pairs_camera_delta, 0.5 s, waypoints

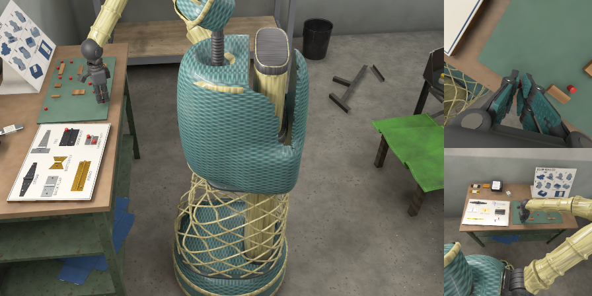R -512 -217 1967, 1 75 67, -43 -60 67, 8. Base. Camera 1208, 0 -74 -67

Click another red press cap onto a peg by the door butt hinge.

position x=-32 y=+54 z=-96 rotation rx=+0.2 ry=-10.4 rz=-9.2 grip=-4
